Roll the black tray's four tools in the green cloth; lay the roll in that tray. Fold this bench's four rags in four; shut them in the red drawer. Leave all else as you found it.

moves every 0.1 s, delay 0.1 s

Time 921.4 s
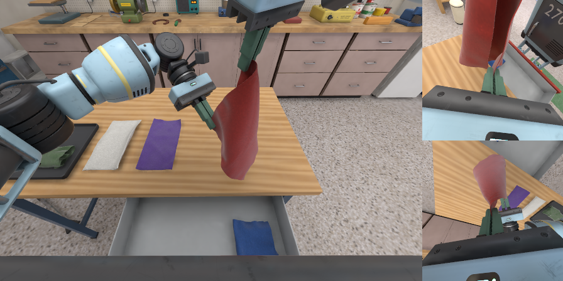C548 R516535325486597520420501440002e591514293 L503573327555562444428500430002e420546302 E500549

R504501503500515500500 L495497504502494502500
R503500503499515500500e498494498 L495497504503495502500
R503501503499515500500 L494497503503495503500
R503502503499514500500e500491496 L495496503502494503500
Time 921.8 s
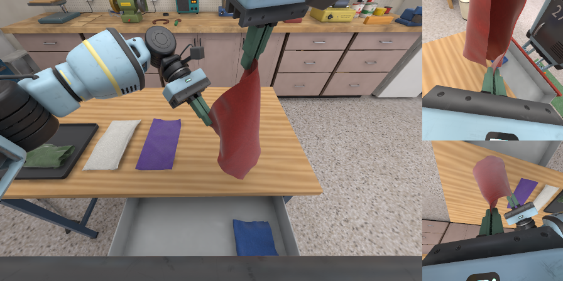C548 R518535326490597522409500459002e591512292 L501572329557566451434500425002e416544300 E500549

R504501503499513500500e501488494 L495495504503494503500
R504501503499514500500e500490495 L495496504503494504500
R504503503498514500500e498495498 L495497503503494504500
R503502503498514500500 L494495504504493504500
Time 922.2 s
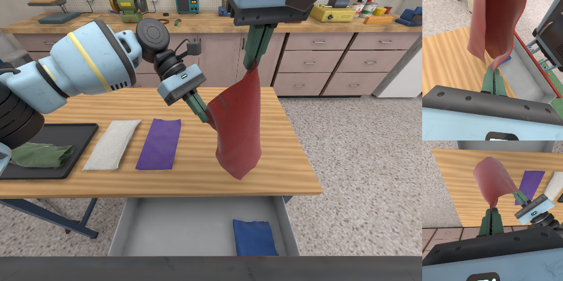C548 R519536327495597522402500479002e591508290 L498570330557571458441500419002e412540299 E500549

R504503503498514499500 L493496504505493505500
R504503504499515499500 L494495504505493505500
R504503504499515499500 L494495504504493505500
R505504504499514499500 L494495504504493504500
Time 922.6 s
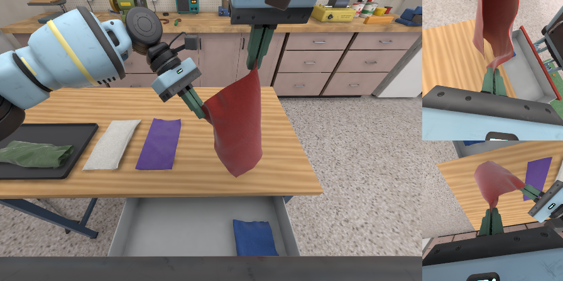C548 R521537329501598520400500504002e589507290 L496567332556578471451502413002e408536297 E500549

R505504504499514499500e498491496 L494494505505493504500
R504504504500515499500e497485493 L494494505505492504500
R504503504500515499500 L495494504504492505500
R504505504500514500500 L494496504504492505500
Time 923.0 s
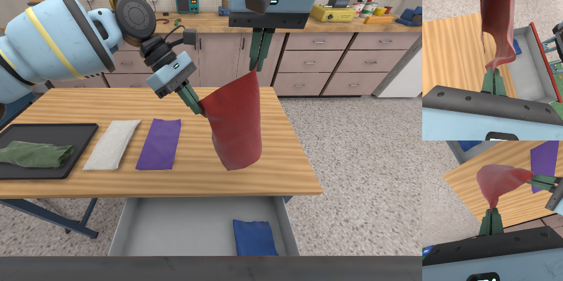C548 R523539331506598519403502523002e588503289 L493566334554582481460505409002e405532296 E500549

R504504505500514500500 L495495505504493504500
R504504506500514501500 L495495505504493504500
R504504505501514501500 L495495505504493504500e497488496
R504505505501513502500 L496495504503493504500e498487496
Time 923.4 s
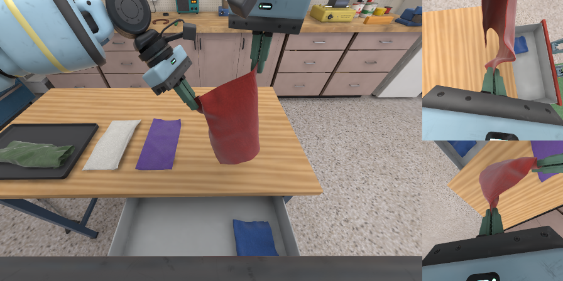C548 R525541333509598517411501545002e587504289 L491563336549587493471509405002e403527294 E500549

R504505505501513503500 L496495505503493504500
R504506506501513505500 L496496505502493505500
R504505507502513506500 L496494505502493505500
R504506506502514507500e509502498 L496494505502493506500
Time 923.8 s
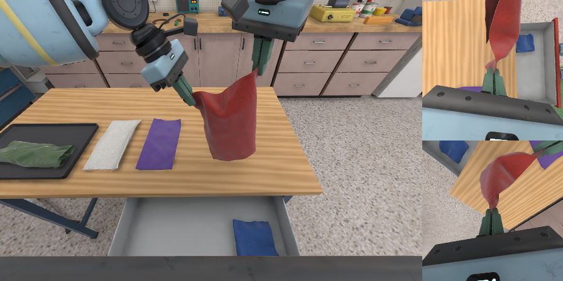C548 R526543335507598517420495559002e589506289 L489561338544590500479510403002e403522293 E500549

R504507506501513507500 L496495505502492506500
R504507507501513508500 L496495505502492506500
R504507508501513509500 L496495505502493506500
R503507508501513509500 L496496506502493507500
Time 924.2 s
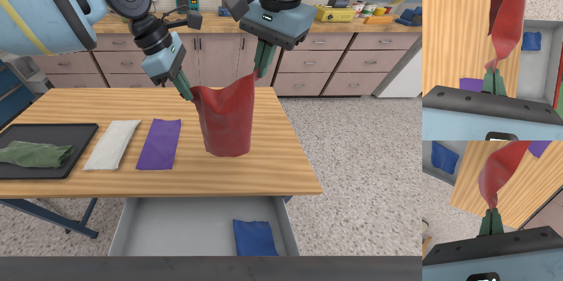C548 R528546338499598518434486574002e594508289 L487559340536593507489512401002e406518292 E500549

R503507508501512508500 L496496507503493507500
R503507508500512508500 L496496507503493507500
R503506509500512508500 L496496507503494507500
R503506510500512507500 L496497508503495507500
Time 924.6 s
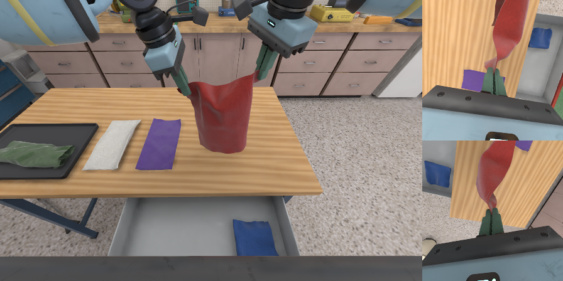C548 R529549342491598520451478585002e598511289 L486557343525596514498515401002e409514292 E500549

R503507510500512505500 L497498509503496507500e512489500
R503507512500512504500 L497499511504498507500
R503506514500512502500 L497499512504499507500
R503507518501512500500 L496501516503499508500
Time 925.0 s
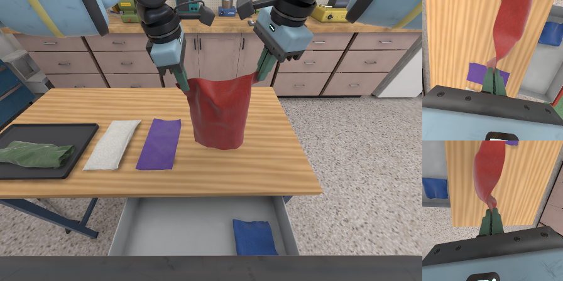C548 R531552347487597522469475592002e598514290 L484557347514597520500520402002e414510293 E500549

R503506522502513497500 L496500523504498509500
R504506524502513495500 L497500528504498509500
R505506526502513494500 L497501529504499509500
R505506526503513494500 L498500529504499508500
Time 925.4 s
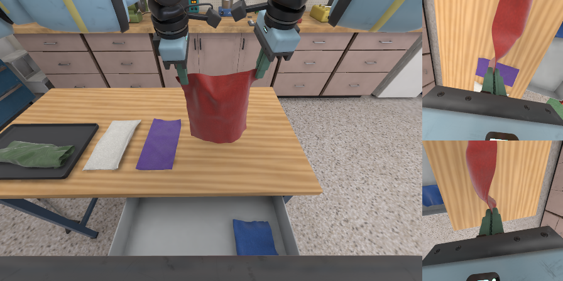C548 R532555358498597526488474596002e590514293 L483557359499597525499525403002e424511295 E500549

R504505523503511494500 L498500526504499507500e525501504
R503503518503508495500 L498500522503499506500e523501503
R502502514503506496500 L499499517502499504500e517502501
R501500508 L500499509501500502500
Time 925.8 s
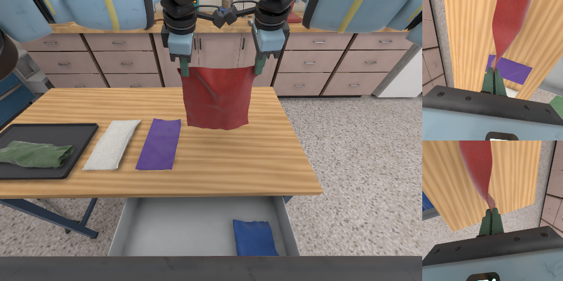C548 R534556366508595529498471596002e583514295 L482556368491595529499529404002e434511297 E500549

hold
hold
R500499499500501500500
hold
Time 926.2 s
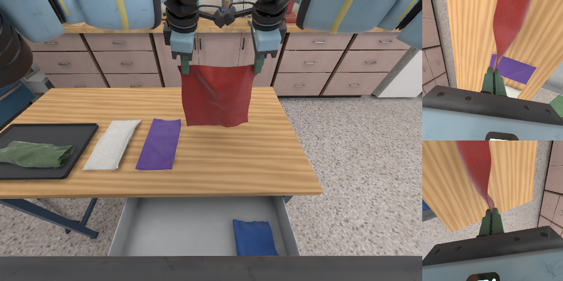C548 R534556367509595530499470595002e582514296 L482556369490595529498529404002e435511297 E500549

R499500500
hold
hold
hold
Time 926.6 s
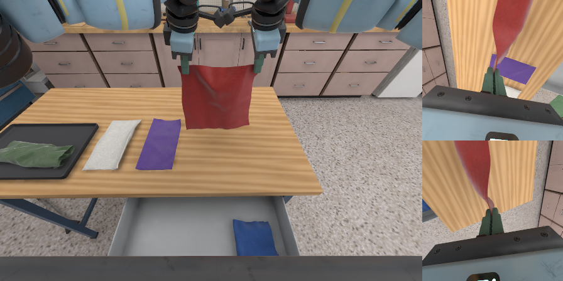C548 R534556367510595530500470595002e582514296 L482556369490595529498529404002e435511297 E500549

hold
hold
hold
hold
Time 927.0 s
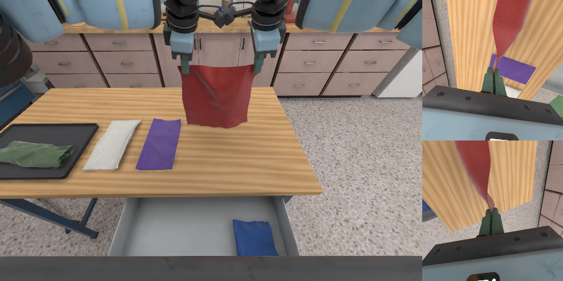C548 R534556367510595530499470596002e582514296 L482556369490595529498529404002e435511297 E500549

hold
hold
hold
hold
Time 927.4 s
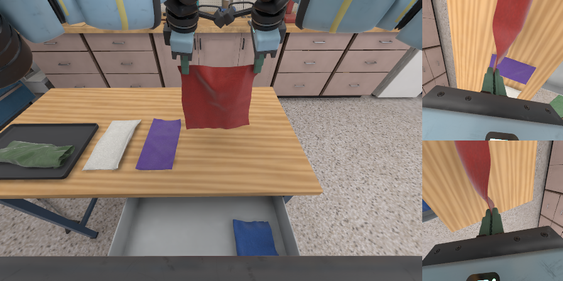C548 R534556367510595530499470596002e582514296 L482556369490595529498529404002e435511297 E500549

hold
hold
hold
hold
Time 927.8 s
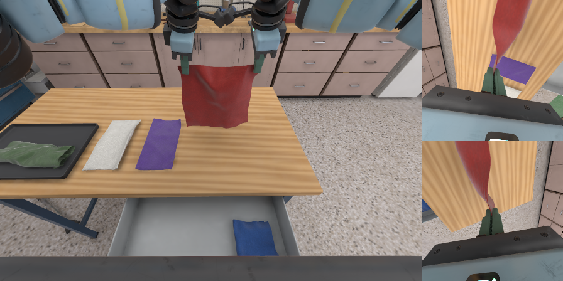C548 R534556367510595530499470596002e582514296 L482556369490595529498529404002e435511297 E500549

hold
hold
hold
hold
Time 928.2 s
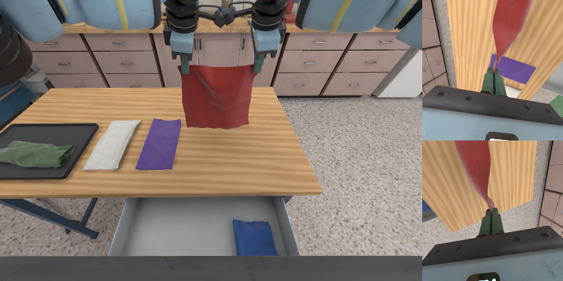C548 R534556367510595530499470596002e582514296 L482556369490595529498529404002e435511297 E500549

hold
hold
hold
hold
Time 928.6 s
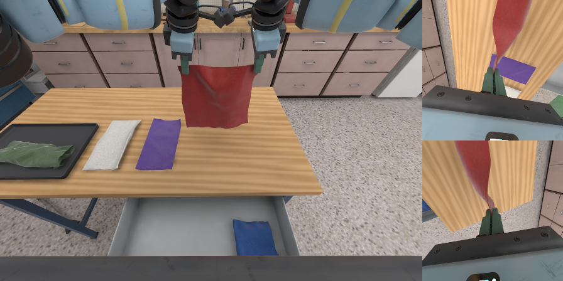C548 R534556367510595530499470596002e582514296 L482556369490595529498529404002e435511297 E500549

hold
hold
hold
hold
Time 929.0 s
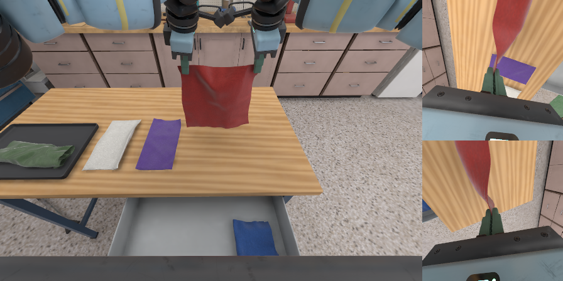C548 R534556367510595530499470596002e582514296 L482556369490595529498529404002e435511297 E500549

hold
hold
hold
hold
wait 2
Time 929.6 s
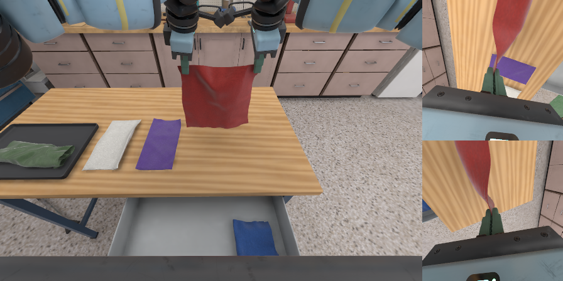C548 R534556367510595530499470596002e582514296 L482556369490595529498529404002e435511297 E500549

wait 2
R500500493 L499500493
R500500485 L499500485
R500499477499500500500 L499499477
R500500472e516492492 L499499472499500499500
